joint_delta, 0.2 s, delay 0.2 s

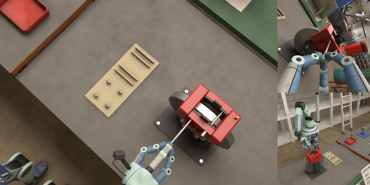R joints 53 42 118 -57 -64 78, 487 -358 1019, 95 -4 -31, 12 -87 48, 7, tips 0 -12 146, 9 6 146, -10 6 146. Torso joints 322. Base. Camera 402 -332 1837, 18 15 -97, 64 -77 0

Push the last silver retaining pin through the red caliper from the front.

R496501495503503503493t500515492i482489488m518489488 B500500500
